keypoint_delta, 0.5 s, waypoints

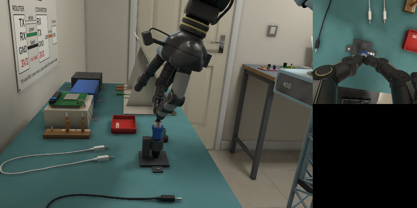R 22 196 573, -31 95 -1, -28 -8 96, 2, tips 0 -15 175, 30 110 168, 0 11 177, -30 109 168. Camera 1186, 2 31 95, 100 -6 0

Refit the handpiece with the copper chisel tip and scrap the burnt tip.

R501474500499500504501501496t500516493i500487507m500477488r500487507
